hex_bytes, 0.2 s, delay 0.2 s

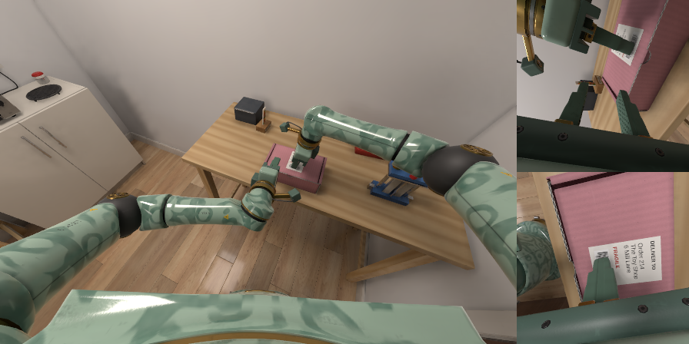R 134 511 418, -15 99 6, 34 0 94, 0. L 56 459 367, 31 31 90, -11 95 -29, 40. Base. Head 2 53. Camera 1410, 0 80 60, 100 0 0

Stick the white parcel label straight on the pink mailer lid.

7798026AE800800800A2E800800800800800800A36800800800800800
